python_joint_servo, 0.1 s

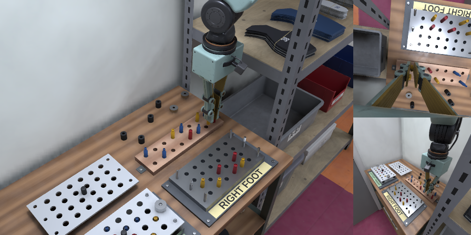R joints -27 52 91 0 36 16, 792 395 939, 0 0 -100, -20 98 0, 10. Torso joints 238. Base. Camera 153 949 1688, 61 -41 -68, -54 -84 1
arm.servo_j([-0.479, 0.912, 1.593, -0.001, 0.632, 0.282])
arm.gripper.move(0.010)
torso.move(0.238)
base.move(0.000, 0.000, 0.000)

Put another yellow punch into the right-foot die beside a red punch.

arm.servo_j([-0.497, 0.861, 1.692, -0.001, 0.588, 0.301])
arm.gripper.move(0.009)
